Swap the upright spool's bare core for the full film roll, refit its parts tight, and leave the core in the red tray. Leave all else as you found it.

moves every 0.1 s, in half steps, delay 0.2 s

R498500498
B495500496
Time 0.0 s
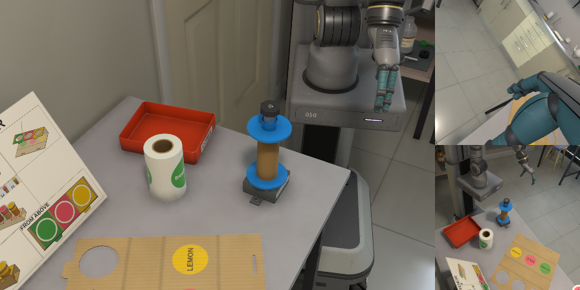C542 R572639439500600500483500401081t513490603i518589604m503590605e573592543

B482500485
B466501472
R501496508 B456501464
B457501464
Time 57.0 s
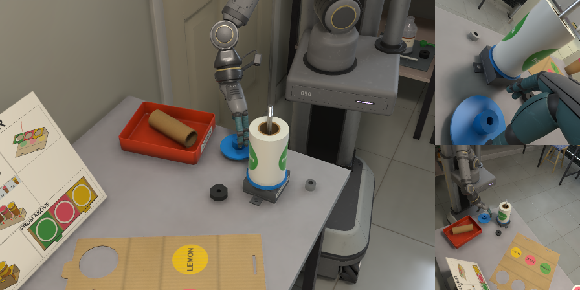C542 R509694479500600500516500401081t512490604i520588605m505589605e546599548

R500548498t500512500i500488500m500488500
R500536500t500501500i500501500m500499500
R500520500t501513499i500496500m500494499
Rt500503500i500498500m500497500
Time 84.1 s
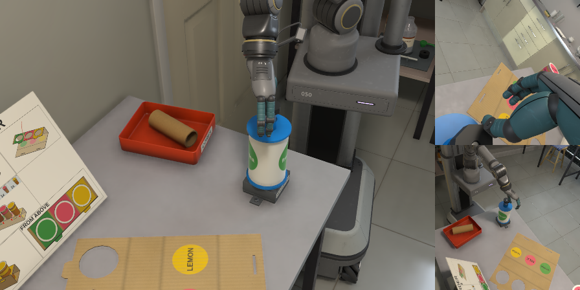C542 R520652439500600500494500400035t522528602i520575605m505576606e551599537

R562514476502480500500t499451501
R536512459502482498500t508449499
R505510449502484496500t525458498
R472510462500486496500t532478500
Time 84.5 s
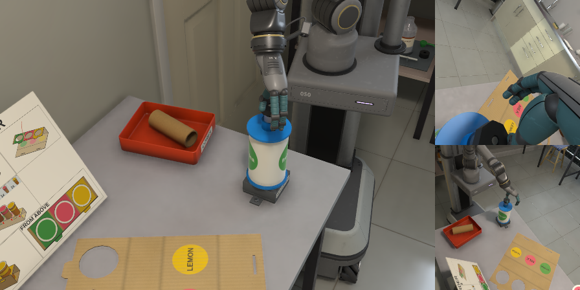C542 R526653441499600499505499400046t485517598i520575605m505576606e553597539

R449508489500486498500t529495502
R452508520498484498500t523506504
R468508549498484498500t518512504
R498510562498484498500t510516504
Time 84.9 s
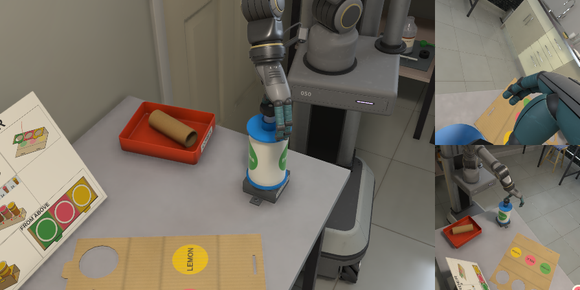C542 R524653435500600501515501401081t507476596i520575605m505576606e547603533

R528514562498484500500t504513502
R552518537498482500500t500507500
R565520504498482498500t500500499
R554514471496482498500t499498500
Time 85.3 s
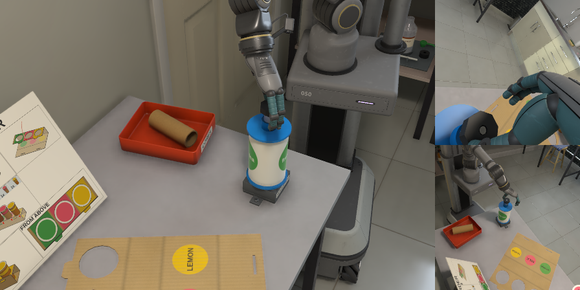C542 R524652443499600501525502403063t522500602i520575605m505576606e548600539

R529500445496484498500t492503503
R495498442498484500500t491505503
R464500455498484500500
R444502485500484500500t493505501
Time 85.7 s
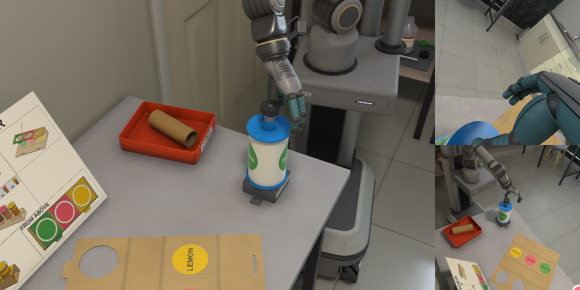C542 R531654441500600501533501406065t521498602i520575605m505576606e547601537

R436504520500482500500t490501501
R452506551500482500500t488495500
R482506572500482500500t489487500
R524504568500482500500t497481500
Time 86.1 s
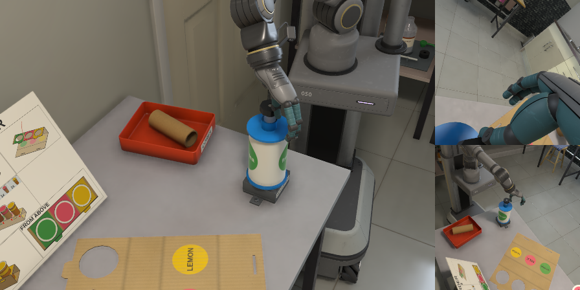C542 R525654436500600500543500410046t515517604i520575605m505576606e540607532

R556502545500484500500t503485499
R562486524500486500500t508491500
R548464516t510498501
R505458516t509502501
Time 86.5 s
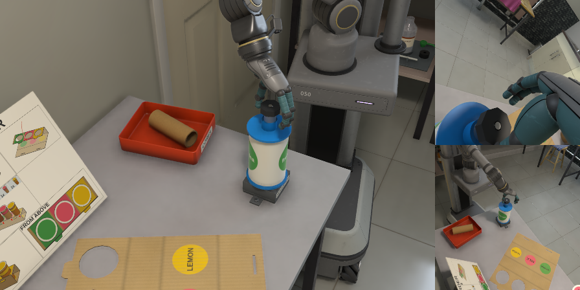C542 R526654445500600500550500414065t503498603i520575605m505576606e542603538

R455472516t505505501
R439502514t501506501e466518501
R453532508t499505500e468518501
R478538504t499504500
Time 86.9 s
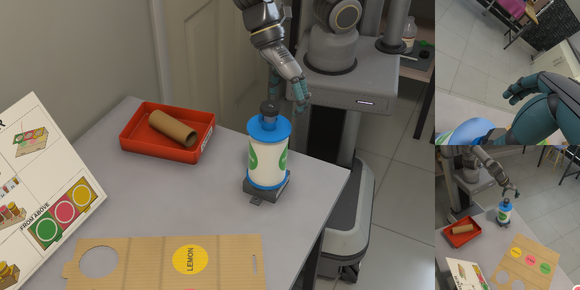C542 R530649448499600500554500416066t513497604i520575605m505576606e545601540

R492528501
hold
hold
R500502500
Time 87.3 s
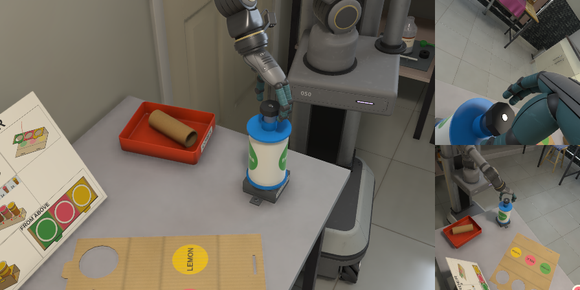C542 R524654449500600500554500416061t513502604i520575605m505576606e541603540

hold
R502500498
R507498489
R516498482
R537498483
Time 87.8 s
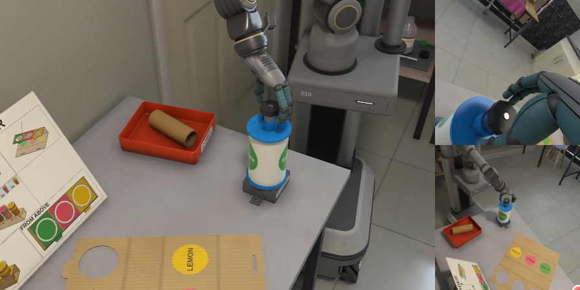C542 R524654449500600500553500416061t513503604i520575605m505576606e541604540

R553500483
R558500471
R546498452
R512498437t500505501
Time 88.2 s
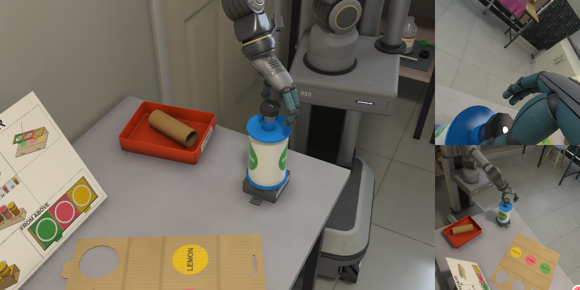C542 R529654446499600500553500415064t512499604i520575605m505576606e543603538

R478500438t498506501
R446502463t494506500
R431504494t491502500
R439504532t490497499
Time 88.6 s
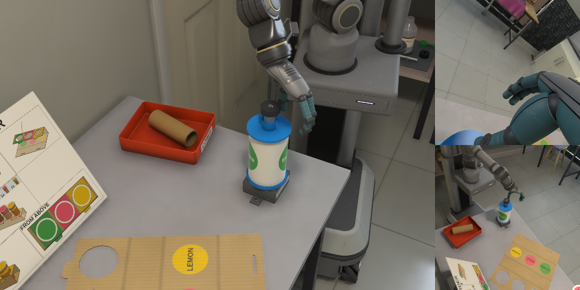C542 R533654438500600500553500415060t520504605i520575605m505576606e542606532

R459504556t492490499
R498504566t498486499
R533502557t503485500
R557500529t508484500
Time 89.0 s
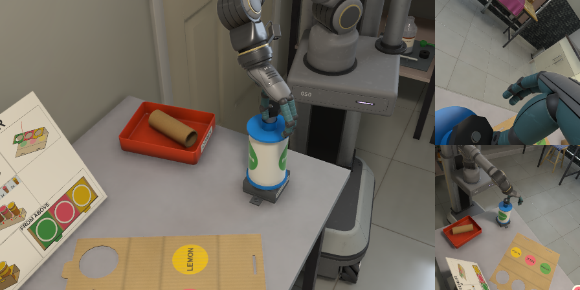C542 R524654439499600500553500415049t506514604i520575605m505576606e539608532

R566500498t517484501
R555498467t525487503
R540492452t533493505
R536470455t539501506
